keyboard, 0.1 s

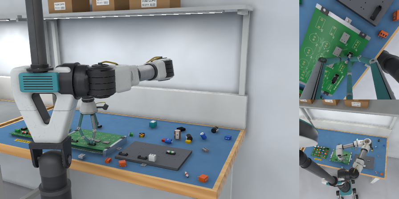R -299 545 1347, -1 100 0, -42 0 -91, 5, tips 0 -12 199, 5 5 198, -5 5 198. Base. Camera 599, -1 25 97, 100 2 0

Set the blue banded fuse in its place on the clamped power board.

> z8 thumb 0 -3 1 index 4 2 1 middle -4 2 1
